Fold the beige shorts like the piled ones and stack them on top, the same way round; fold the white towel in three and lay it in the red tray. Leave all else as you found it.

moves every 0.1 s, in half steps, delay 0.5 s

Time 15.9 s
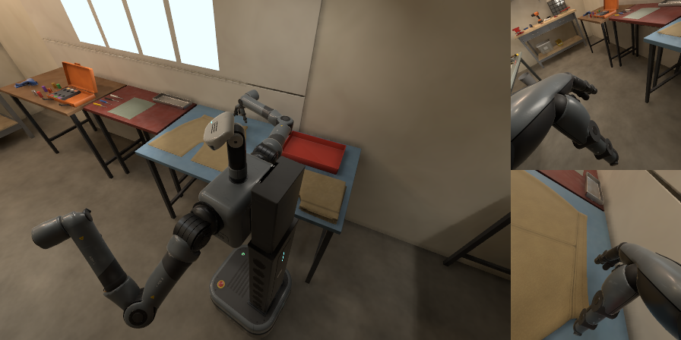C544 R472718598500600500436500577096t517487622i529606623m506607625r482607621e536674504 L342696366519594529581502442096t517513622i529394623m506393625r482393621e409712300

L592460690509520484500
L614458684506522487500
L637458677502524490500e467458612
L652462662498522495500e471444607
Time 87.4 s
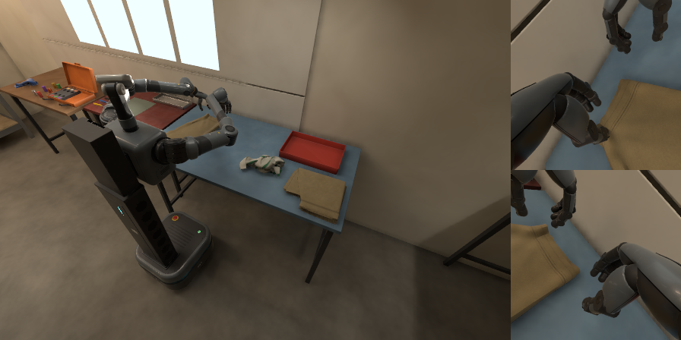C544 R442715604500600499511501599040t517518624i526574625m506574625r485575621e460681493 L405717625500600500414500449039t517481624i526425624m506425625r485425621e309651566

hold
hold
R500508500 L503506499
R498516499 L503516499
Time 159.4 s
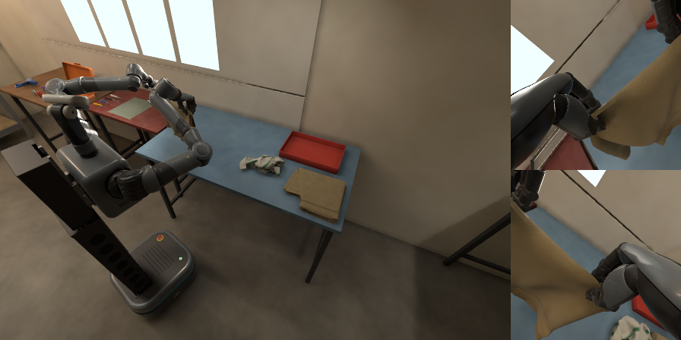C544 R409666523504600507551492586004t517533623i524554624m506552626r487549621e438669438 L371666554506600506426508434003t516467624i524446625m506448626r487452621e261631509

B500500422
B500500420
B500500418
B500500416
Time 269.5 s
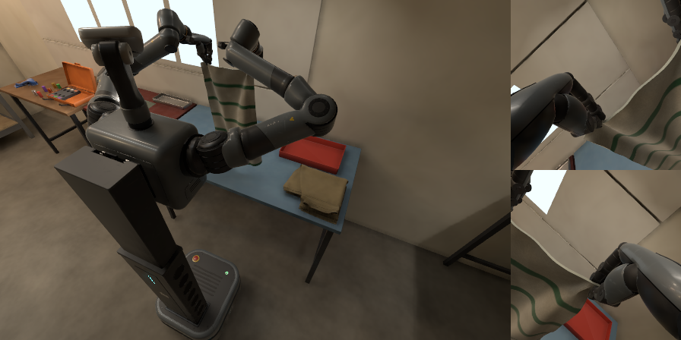C544 R494594484505597524522475594000t513537624i524551625m506551626r487547621e539585382 L446593507515597519441524423000t512461623i523455623m506449627r487452621e348604481

hold
hold
hold
hold
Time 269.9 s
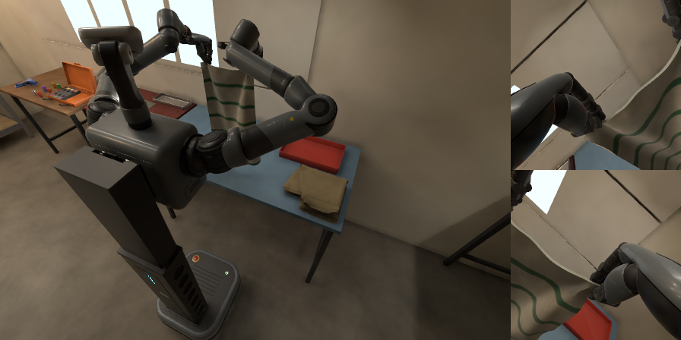C544 R494594484505597524522475594000t513537624i524551625m506551626r487547621e539585382 L446593507515597519441524423000t512461623i523455623m506449627r487452621e348604481

hold
hold
hold
hold
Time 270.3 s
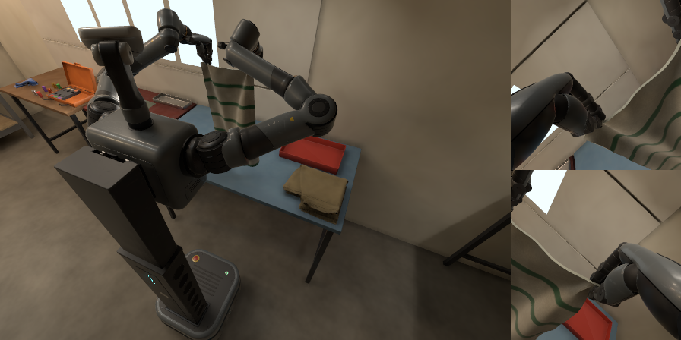C544 R494594484505597524522475594000t513537624i524551625m506551626r487547621e539585382 L446593507515597519441524423000t512461623i523455623m506449627r487452621e348604481

hold
hold
hold
hold
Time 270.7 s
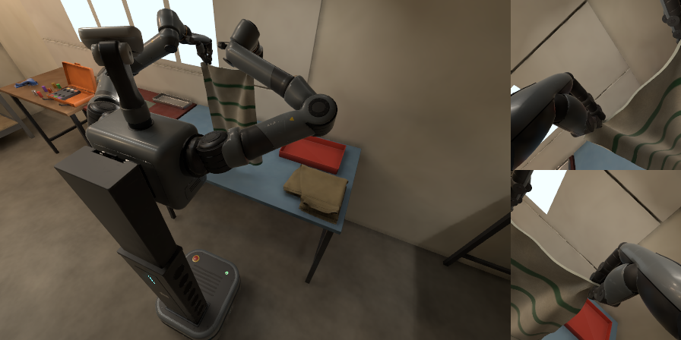C544 R494594484505597524522475594000t513537624i524551625m506551626r487547621e539585382 L446593507515597519441524423000t512461623i523455623m506449627r487452621e348604481

hold
hold
hold
hold
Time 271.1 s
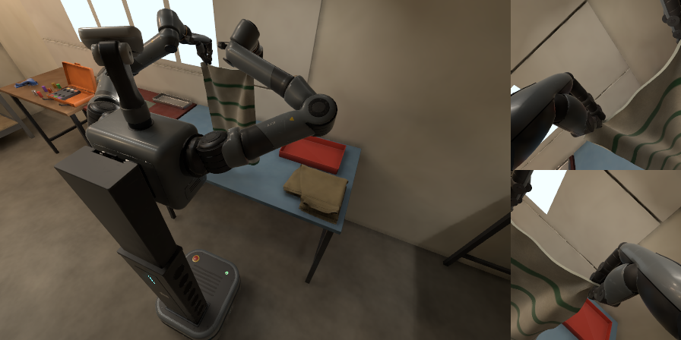C544 R494594484505597524522475594000t513537624i524551625m506551626r487547621e539585382 L446593507515597519441524423000t512461623i523455623m506449627r487452621e348604481

hold
hold
hold
hold
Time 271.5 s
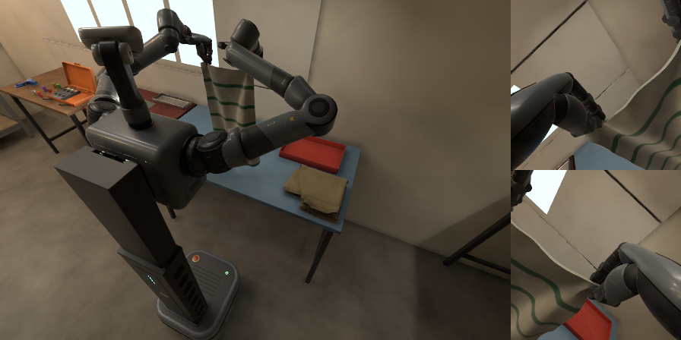C544 R494594484505597524522475594000t513537624i524551625m506551626r487547621e539585382 L446593507515597519441524423000t512461623i523455623m506449627r487452621e348604481

hold
hold
hold
hold
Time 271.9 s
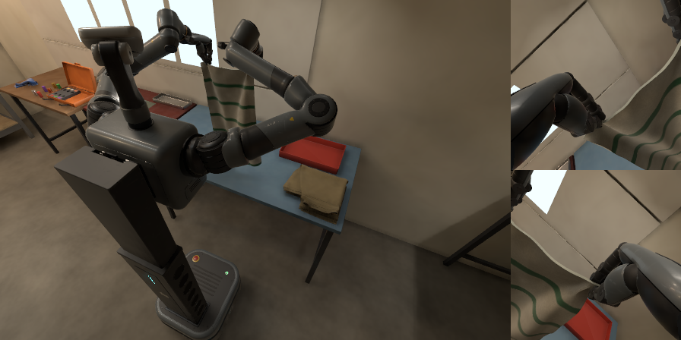C544 R494594484505597524522475594000t513537624i524551625m506551626r487547621e539585382 L446593507515597519441524423000t512461623i523455623m506449627r487452621e348604481

hold
hold
hold
hold
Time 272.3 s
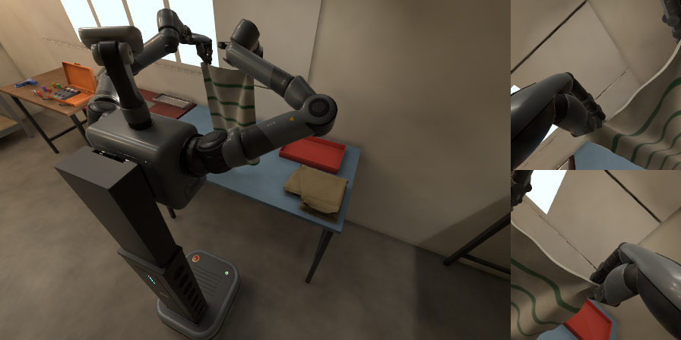C544 R494594484505597524522475594000t513537624i524551625m506551626r487547621e539585382 L446593507515597519441524423000t512461623i523455623m506449627r487452621e348604481

hold
hold
hold
hold
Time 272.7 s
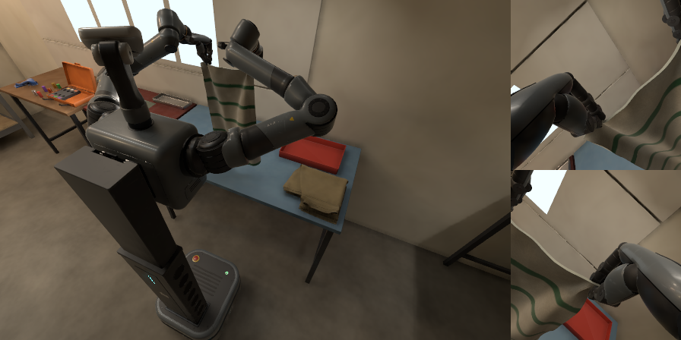C544 R494594484505597524522475594000t513537624i524551625m506551626r487547621e539585382 L446593507515597519441524423000t512461623i523455623m506449627r487452621e348604481

hold
hold
hold
hold
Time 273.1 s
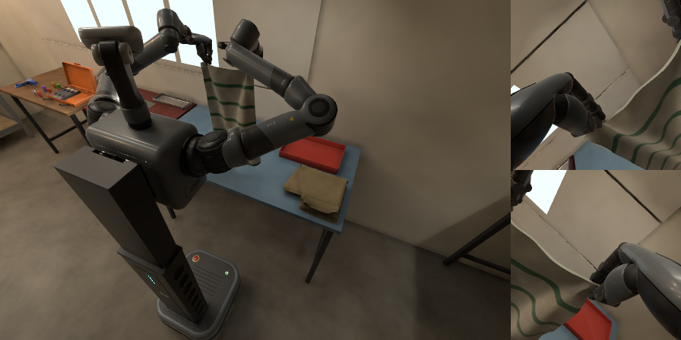C544 R494594484505597524522475594000t513537624i524551625m506551626r487547621e539585382 L446593507515597519441524423000t512461623i523455623m506449627r487452621e348604481

Re497502501 Le500500500
R501498498e497508503 L500498500e504504500
Re498512506 Le508508501
Re496516509 Le508510501
Re494518508 Le510512502
R498498499e493520510 Le513516501
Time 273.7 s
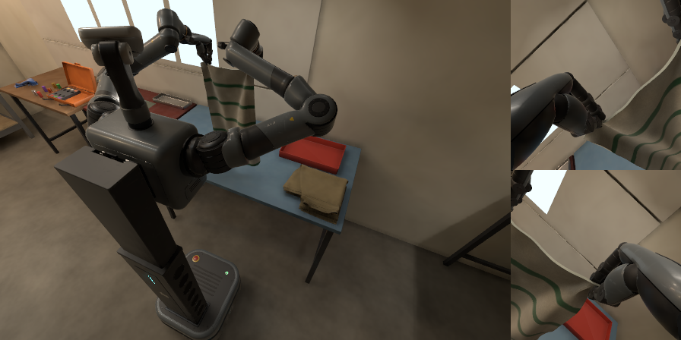C544 R494594484505597524522475594000t513537624i524551625m506551626r487547621e539585382 L446593507515597519441524423000t512461623i523455623m506449627r487452621e348604481

Re493522512 Le513516501
Re493524512 Le513516501
R500498500e493524512 Le515516500
Re491524511 Le515516500
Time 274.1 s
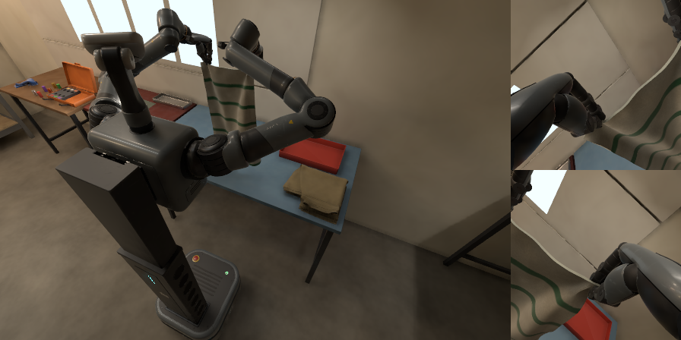C544 R494594484505597524522475594000t513537624i524551625m506551626r487547621e539587383 L446593507515597519441524423000t512461623i523455623m506449627r487452621e349606482

Re490526513 Le515518500
Re489526515 Le516518498
Re489526515 Le516518498
Re489526515 Le516518498
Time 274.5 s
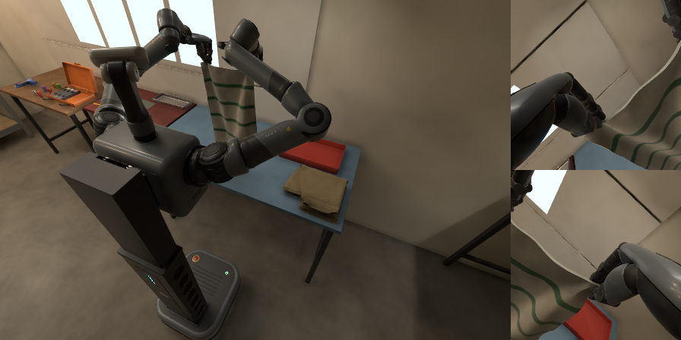C544 R494593484505597524522475594000t513537624i524551625m506551626r487547621e538592385 L446593507515597519441524423000t512461623i523455623m506449627r487452621e352609482

Re489524515 Le516516498
Re488522512 Le514516497
Re487522514 L498500499e515516496
R498500499e487524514 Le515516496
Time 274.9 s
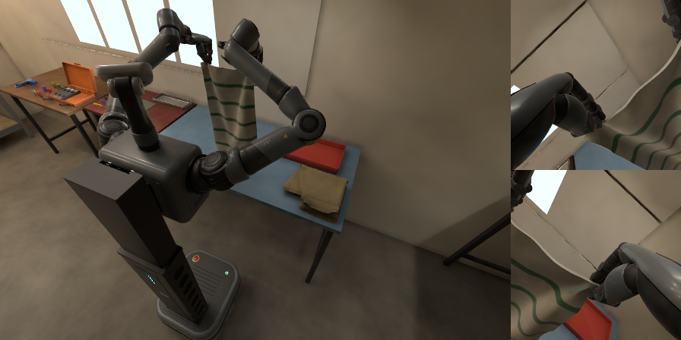C544 R494593484505597524522476594000t513537624i524551625m506551626r487547621e536598387 L446593507515597519441524423000t512461623i523455623m506449627r487452621e355613482

Re486522513 L500500500e518514495
Re486520512 Le516512494
Re490516509 L500500500e511510496
Re492510508 Le508508497
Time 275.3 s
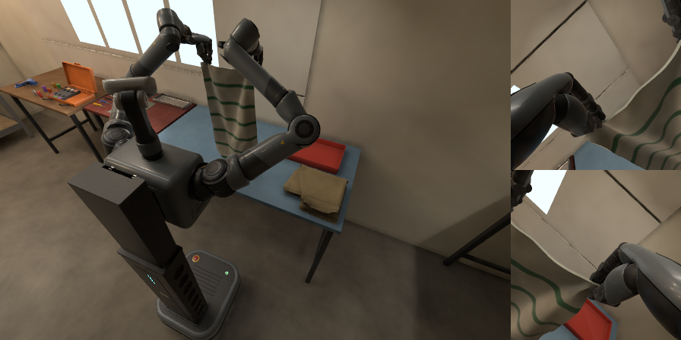C544 R494593484505597524522475594000t513537624i524551625m506551626r487547621e533604390 L446593507515597519441524423000t512461623i523455623m506449627r487452621e359617481

R500502500
Re497506503 L498502499e503504499
hold
hold
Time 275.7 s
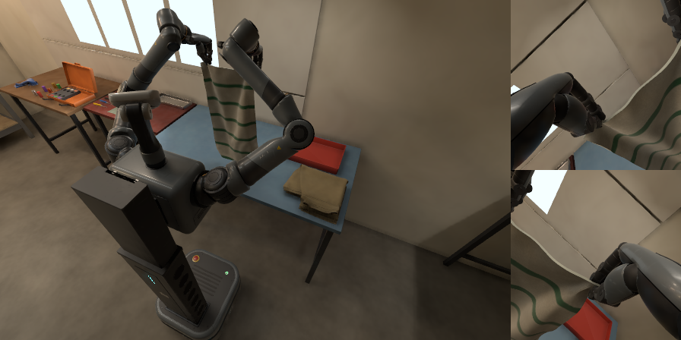C544 R494593484505597524522475594000t513537624i524551625m506551626r487547621e530609393 L446593507515597519441524423000t512461623i523455623m506449627r487452621e362620480

L501500498498500499500
R499500497
hold
hold
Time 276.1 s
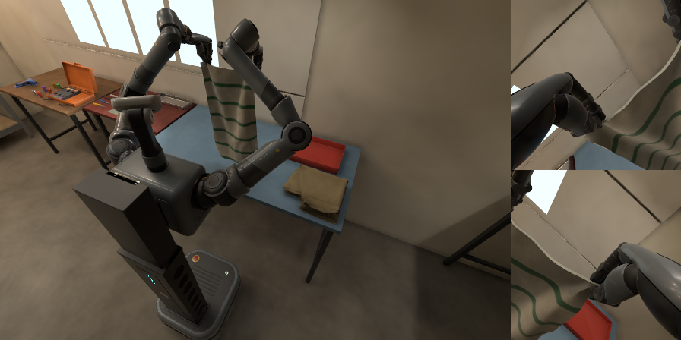C544 R494594484505597524522475594000t513537624i524551625m506551626r487547621e529611394 L446593507515597520441525423000t512461623i523455623m506449627r487452621e364621480

R498500495 L498500495
R496502489498502499500 L494502489
R493504482 L491502481502498501500
R489504476 L488504477e478494495
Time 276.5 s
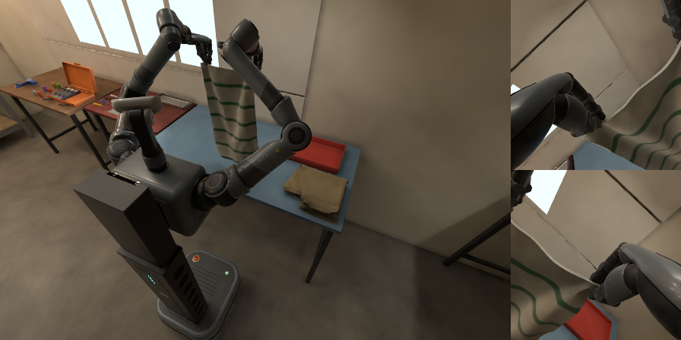C544 R494594484505597524522475594000t513537624i524551625m506551626r487547621e529611394 L446593507515597519441524423000t512461623i523455623m506449627r487452621e364621480

R488504473500502500500 L487504475500498500500e471490492
R488504473 L485502474e473492491
R490504474 L487502475500498500500e475492492
R489504476500502500500 L488504477e475492492
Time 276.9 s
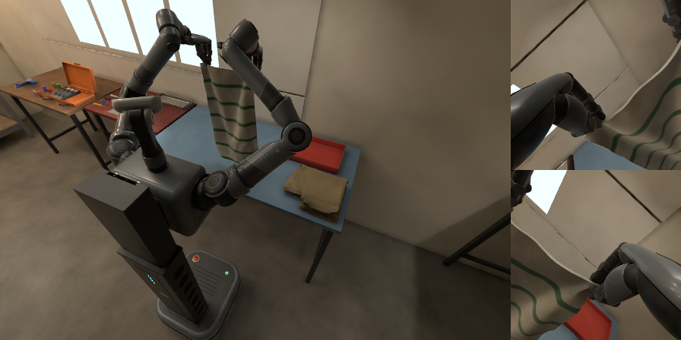C544 R494594483505597524523476594000t513537624i524551625m506551626r487547621e529611394 L446594506515597519441524423000t512461623i523455623m506449627r487452621e363622480

R489504476 L488504477500498500500e476492490
R490504474 L486504477e478494490
R490502474500502500500 L487504475e482496492
R489504476 L488504473500498500500
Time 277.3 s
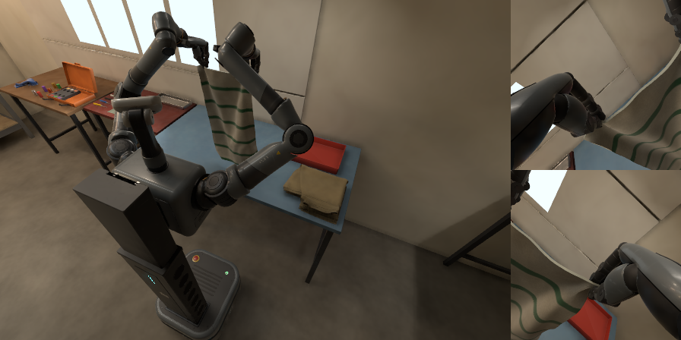C544 R491595478506597524524476594000t513537624i524551625m506551626r487547621e531611391 L443595501515597520442525423000t512461623i523455623m506449627r487452621e358620478

R489504476 L487504475
R489504476500502500500 L488504477500498500500e481492489
R489504476 L488504477e476486485
R490502474 L485502474500498500500e478488486
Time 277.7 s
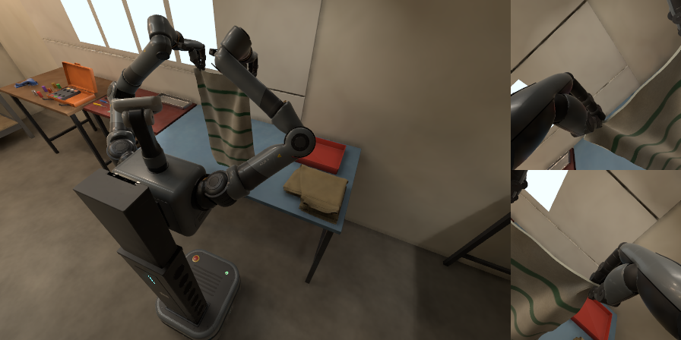C544 R489596472506597524525475594000t513537624i524551625m506551626r487547621e532611387 L440596496515597520443525422000t512461623i523455623m506449627r487452621e353618476

R490502474 L485504474e482494490
R489504476500502500500 L489504476500498500500
R489504476 L488504477
R491504476500502500500 L488504477
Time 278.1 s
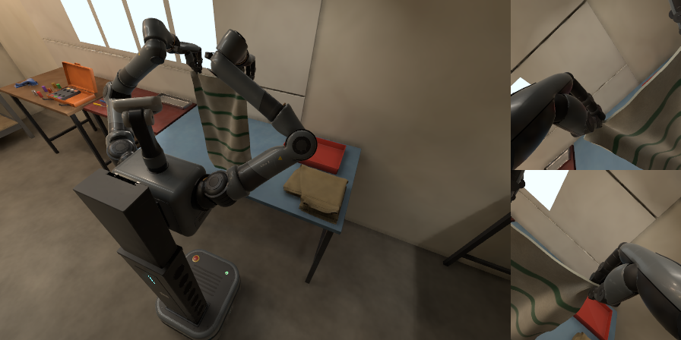C544 R486597467507597524526475593000t513537624i524551625m506551626r487547621e532611385 L437597490514597520444525421000t512461623i523455623m506449627r487452621e349618475

R490504474 L487504475500498500500e485494489
R488504473 L487504475e480490485
R488504473500502500500 L487502475500498500500e479490484
R489504476 L487504475e481490483
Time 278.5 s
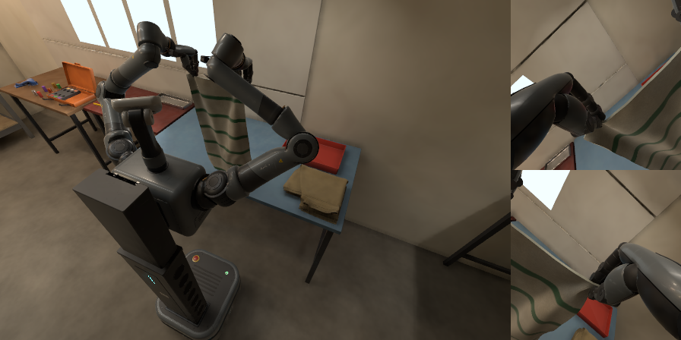C544 R484598461507597524527475593000t513537624i524551625m506551626r487547621e533611382 L434598485514597521445525421000t512461623i523455623m506449626r487452621e345616472

R491504476 L487504475500498500500
R491504476500502500500 L487504479
R491502481 L490504483
R493500486 L493502486
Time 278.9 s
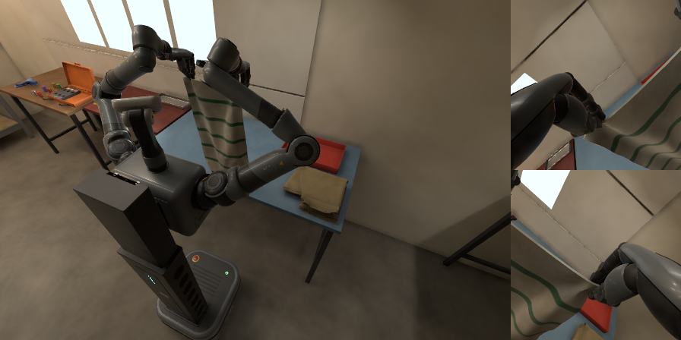C544 R482599456507597524527475593000t513537624i524551625m506551626r487547621e533611379 L432599480514597521445525420000t512461623i523455623m506449626r487452621e342615470

R497500492498500499500
hold
hold
hold
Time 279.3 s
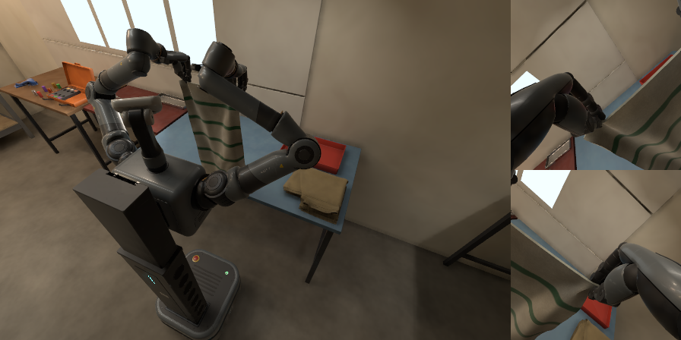C544 R479600450508597525529474592000t513537624i524551625m506551626r487547621e533610376 L429600474514597521446526420000t512461623i523455623m506449626r487452621e338614467

R500500500
hold
hold
hold
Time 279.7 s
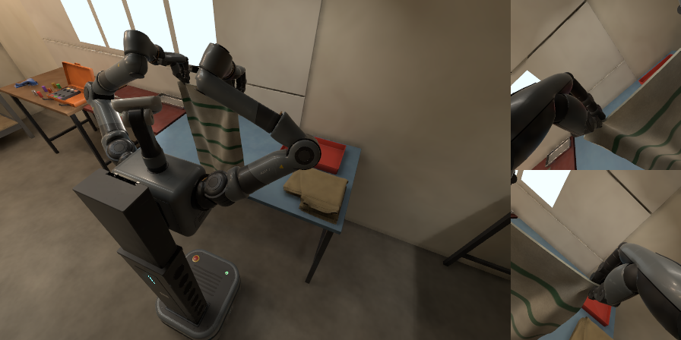C544 R478600448508597524529475592000t513537624i524551625m506551626r487547621e533610376 L428600472514597521446526420000t512461623i523455623m506449626r487452621e337614467

hold
hold
hold
R500500500
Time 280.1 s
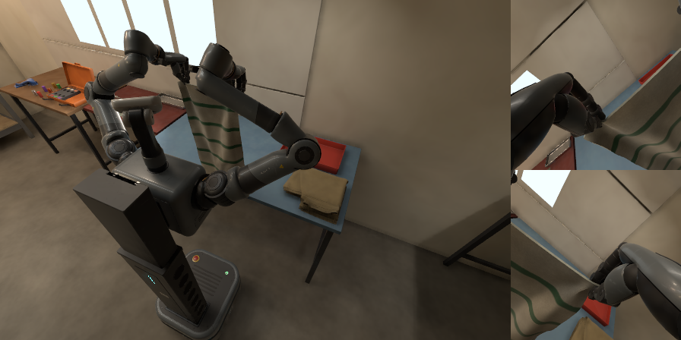C544 R478600448508597524529475592000t513537624i524551625m506551626r487547621e533610376 L428600472514597521446525420000t512461623i523455623m506449626r487452621e337614467

R504504506 L502504505500498500500
R507510514 L507508514
R511516524 L511516524
R516520533499500502500 L514520532
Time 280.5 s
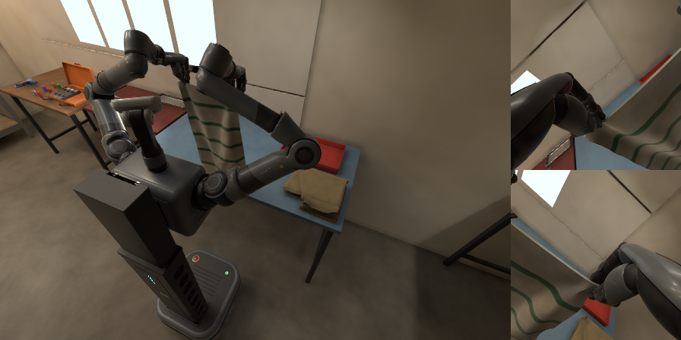C544 R478600448508597524529475592000t513537624i524551625m506551626r487547621e533610376 L428600473514597521446525420000t512461623i523455623m506449626r487452621e337614467

R517522536 L515520535
R516522533 L515520535497500501500
R516520533499500502500 L514520532
R516520533497500501500e502506505 L516520533497498501500
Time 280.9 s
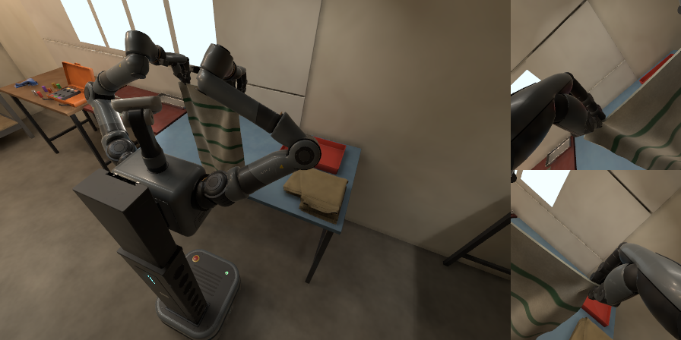C544 R479601450508597524529475592000t513537624i524551625m506551626r487547621e534611376 L429601474514597521447526419000t512461623i523455623m506449626r487452621e338614467

R516520533 L516522533
R516520533497500501500 L516522533499500502500
R516522533 L515520535499500502500
R516522533 L515522535497500501500
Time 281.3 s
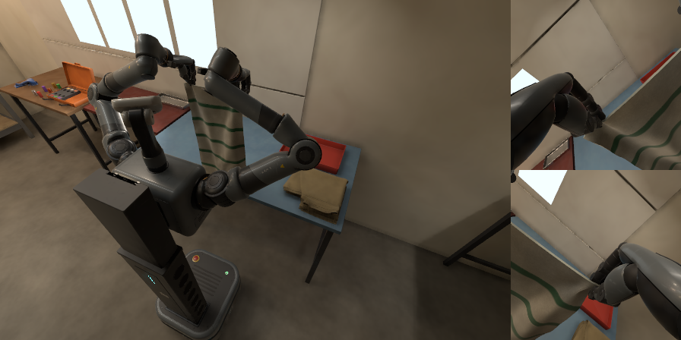C544 R483606457507597523529476592000t513537624i524551625m506551626r487547621e535613377 L432606481513597520447524419000t512461623i523455623m506449626r487452621e338617469

R514524532497500501500 L516524533
R514524532 L515524530
R515526530 L513526530497500501500
R514528528497500501500 L513528530e502508505
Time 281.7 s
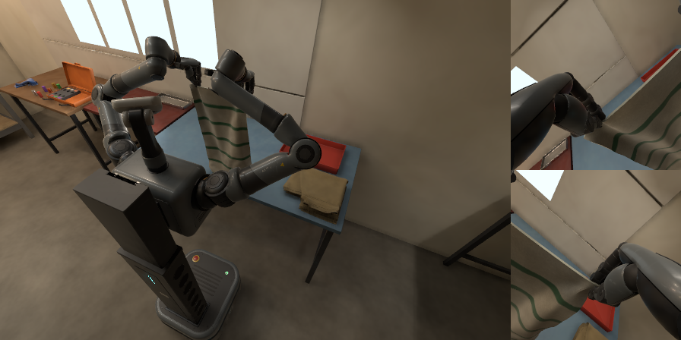C544 R486610465507598521529478593000t513537624i524551625m506551626r487547621e535615379 L436610489512597519447522418000t512461623i523455623m506449626r487452621e340619471

R512528527 L512528527
R512530527 L512530527499498502500
R512530527500500500500 L512532527
R514530528497500501500 L514530528498500499500
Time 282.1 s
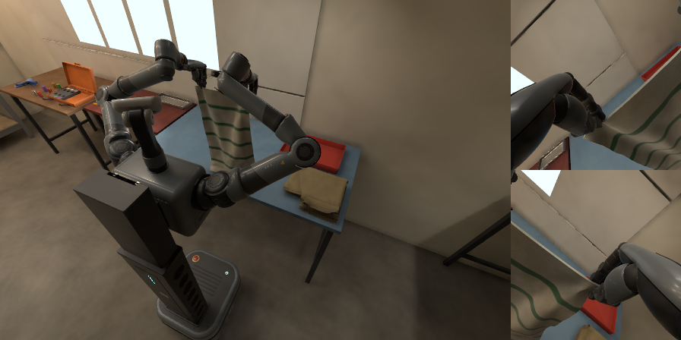C544 R490616472506598519529480593000t513537624i524551625m506551626r487547621e536617382 L439615496511598518446521418000t512461623i523455623m506449626r487452621e342622474

R514530528 L514530528498500499500
R512530527 L512530527499500502500
R512528527499500502500 L512528527499500502500
R514530528497500501500 L512528527497500501500
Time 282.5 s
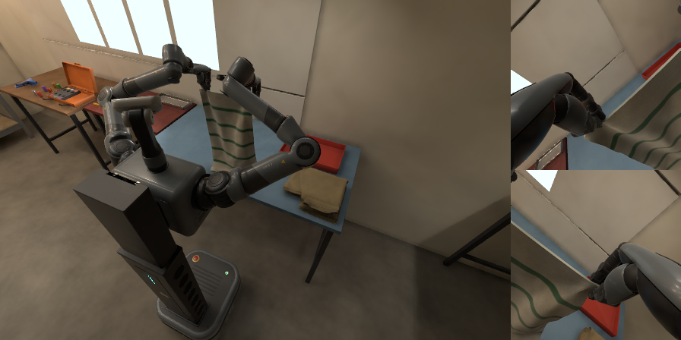C544 R493622478506598518529481594000t513537624i524551625m506551626r487547621e537620385 L442622502510598516446519418000t512461623i523455623m506449626r487452621e343624475

R514530528 L514532528
R512530527 L514530528
R512530527497500501500e498504510 L512530527499498502500
R513530525e498504510 L512530527
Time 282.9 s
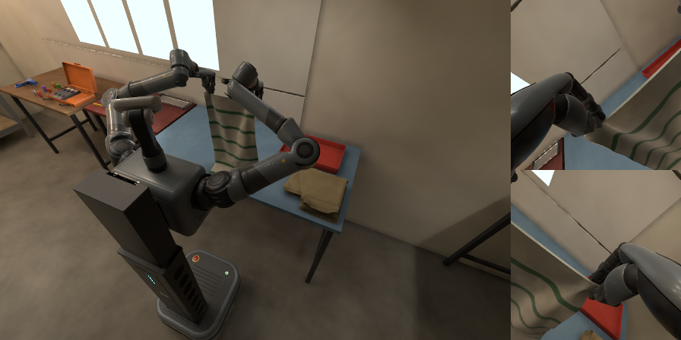C544 R496629484505599516529483594000t513537624i524551625m506551626r487547621e537623387 L445629509509599514446517418000t512461623i523455623m506449627r487452621e345627477

R512528527 L512530527497500501500
R512530527499500502500 L512530527
R514530528 L512532527
R512532527498502499500 L512530527499500502500
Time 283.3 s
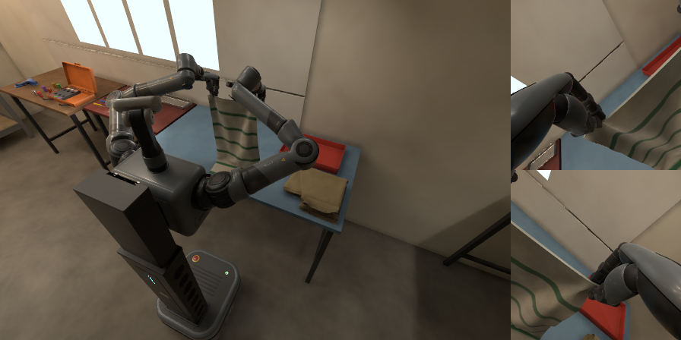C544 R499636491505599515529484594000t513537624i524551625m506551626r487547621e538625390 L448635515509599513446516417000t512461623i523455623m506449627r487452621e347631479

R512530527498500499500 L512530527
R513530525 L512530527498500499500e511508505
R513530525499500502500 L512530527498500499500e509508504
R512530527 L512530527
